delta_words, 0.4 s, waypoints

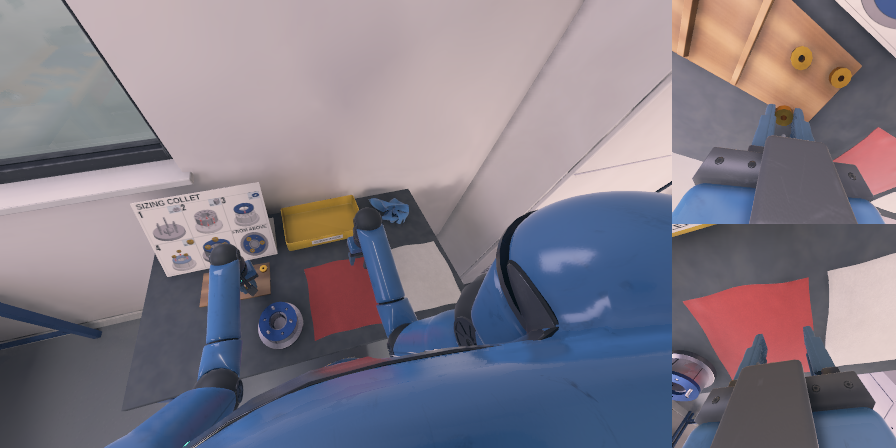R 86 760 396, -1 100 0, 97 1 24, 54. L -304 817 316, 0 100 0, 83 -1 56, 25. Base. Camera 876, 0 81 58, 100 0 0

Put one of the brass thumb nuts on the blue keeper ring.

R right 0 L right 30 up 54 near 23 cw 2 close 25 B500500500
